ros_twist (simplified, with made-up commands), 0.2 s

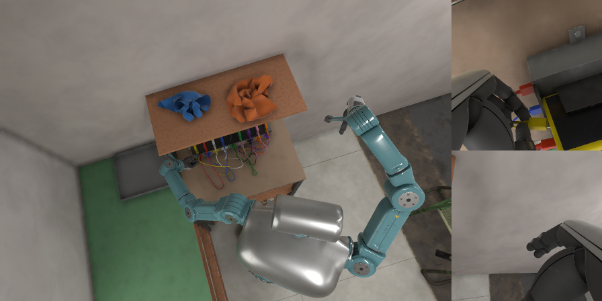R 471 -24 654, 0 0 -100, 100 0 0, 96, tips 15 -12 123, 21 106 124, 4 106 125. L 281 580 90, 86 -49 -11, 18 12 98, 0, tips 13 -41 102, 19 -52 108, 7 -44 63. Base. Camera -88 114 1653, 27 21 -94, 39 -92 -9

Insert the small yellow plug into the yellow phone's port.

right_twist: {linear: {x: 0.000, y: 0.000, z: 0.000}, angular: {x: 0.00, y: 0.00, z: 0.00}}
right_gripper: {position: 0.096}
right_thumb: {thumb_x: 0.000, thumb_y: 0.000, thumb_z: 0.000}
right_index: {index_x: 0.000, index_y: 0.000, index_z: 0.000}
right_middle: {middle_x: 0.000, middle_y: 0.000, middle_z: 0.000}
left_twist: {linear: {x: 0.002, y: 0.001, z: 0.001}, angular: {x: 0.00, y: 0.00, z: 0.00}}
left_gripper: {position: 0.000}
left_thumb: {thumb_x: 0.000, thumb_y: 0.000, thumb_z: 0.000}
left_index: {index_x: 0.000, index_y: 0.000, index_z: 0.000}
left_middle: {middle_x: 0.000, middle_y: 0.000, middle_z: 0.000}
cmd_vel: {linear: {x: 0.000, y: 0.000}, angular: {z: 0.00}}
